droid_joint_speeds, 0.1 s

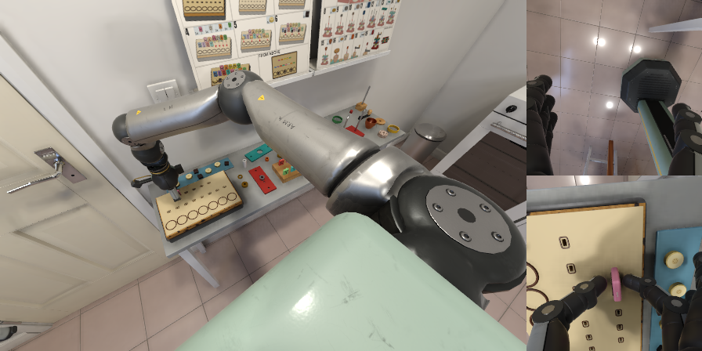R joints 94 4 -113 64 -69 9 159, 624 -32 70, 6 -1 -100, 99 -12 6, 16, tips 0 -17 144, 23 88 140, 0 17 146, -23 88 140. L joints -9 123 16 134 -69 26 -124, 368 366 260, 0 0 -100, 0 -100 0, 126, tips 0 76 145, 23 -74 147, 0 -74 147, -23 -74 147. Torso joints 739. Base. Head -37 51. Camera 116 -44 660, 50 -39 -77, -61 -80 0

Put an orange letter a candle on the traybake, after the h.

[-0.01, -0.01, 0.00, -0.02, 0.00, 0.00, -0.01, 0.85, 0.000, 0.000, 0.000, 0.000, 0.022, -0.015, 0.000, 0.000, 0.000, 0.000, 0.022, -0.015, -0.01, 0.01, 0.00, 0.00, 0.00, 0.00, 0.00, 0.00, 0.000, 0.000, 0.000, 0.000, 0.000, 0.000, 0.000, 0.000, 0.000, 0.000, 0.000, 0.000, 0.000, 0.000, 0.000, 0.00, 0.00, 0.00]
